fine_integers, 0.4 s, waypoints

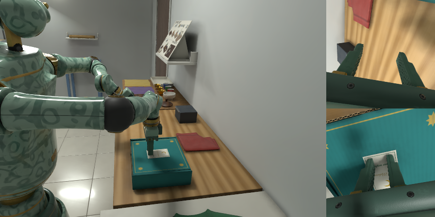R 522 6 82, 0 -1 -100, 0 100 -1, 23. L 482 234 158, 70 1 -71, -71 0 -70, 60. Base. Camera 424 -746 572, 18 91 -37, 98 -17 4
52247,623,8241,2,31409,-144,2258,48226,23436,15813,-17608,17562,-7101,6030,0,0,0

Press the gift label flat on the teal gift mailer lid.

52020,651,7341,-5,31372,-152,2258,48188,23383,15820,-17609,17563,-7098,6030,20,-16,0
